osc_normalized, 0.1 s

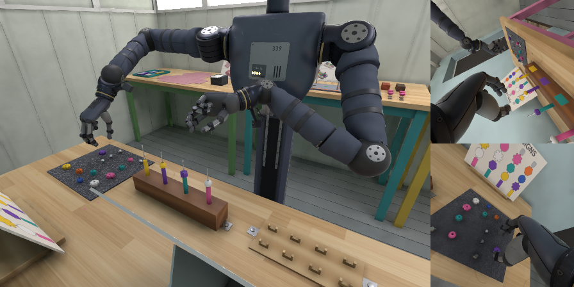R 432 -478 69, 0 0 -100, 99 -13 0, 41, tips 15 18 125, 24 75 125, 7 74 126, -10 40 66, -21 39 60. L 408 -97 168, 96 -11 -26, 12 99 0, 28, tips 15 -25 124, 24 -69 126, 6 -68 125, -10 -40 66, -21 -39 60. Base. Camera 885 204 407, -79 -41 -46, -45 89 -3

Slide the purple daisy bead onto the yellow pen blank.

[-0.008, -0.043, -0.063, 0.000, 0.000, 0.000, 0.15, 0.000, 0.000, 0.000, 0.000, 0.000, 0.000, 0.000, 0.000, 0.000, 0.000, 0.000, 0.000, 0.000, 0.000, 0.000, 0.000, 0.000, 0.000, 0.000, 0.000, 0.000, 0.41, 0.000, 0.000, 0.000, 0.000, 0.000, 0.000, 0.000, 0.000, 0.000, 0.000, 0.000, 0.000, 0.000, 0.000, 0.000, 0.000, 0.000, 0.000]
